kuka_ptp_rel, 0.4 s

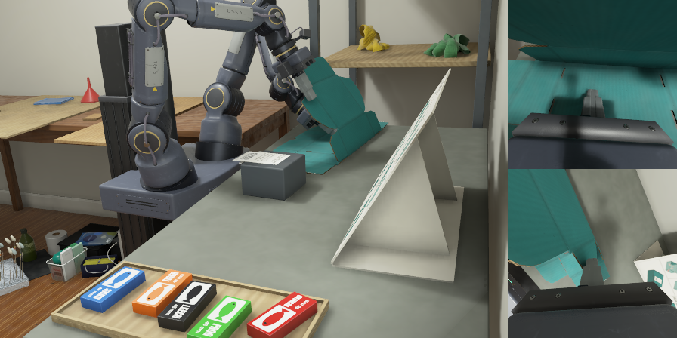R joints -26 20 21 98 -39 58 -8, 437 18 972, 43 15 -89, 85 -39 35, 0. L joints 0 16 10 140 -135 36 125, 451 194 818, 77 5 -63, -1 -100 -10, 0. Torso joints 358. Base. Camera 942 -1291 1237, -44 84 -31, 89 45 -6

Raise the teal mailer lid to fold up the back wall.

R: PTP_REL {A1 -1.78, A2 -2.17, A3 0.06, A4 7.97, A5 -1.65, A6 -3.87, A7 6.01}
L: GRIP(0.4)
